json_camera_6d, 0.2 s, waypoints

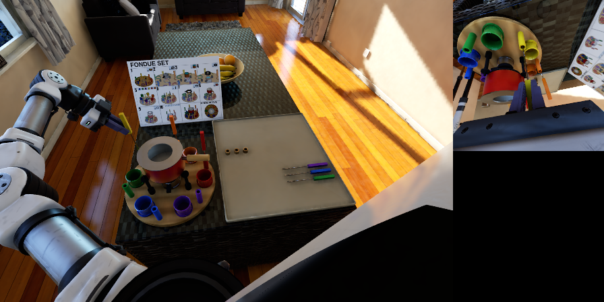R -348 -76 706, 59 45 67, -15 -75 64, 12. Base. Camera 1434, 0 -65 -76
{"arm": {"position": [-0.348, -0.076, 0.706], "rotation": [-0.794, 0.476, 0.379, -0.147, -0.754, 0.640], "gripper": 0.012}, "base": [0.000, 0.000, 0.000]}

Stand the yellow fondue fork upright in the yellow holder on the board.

{"arm": {"position": [-0.348, -0.060, 0.726], "rotation": [-0.794, 0.478, 0.377, -0.146, -0.751, 0.644], "gripper": 0.000}, "base": [0.000, 0.000, 0.000]}
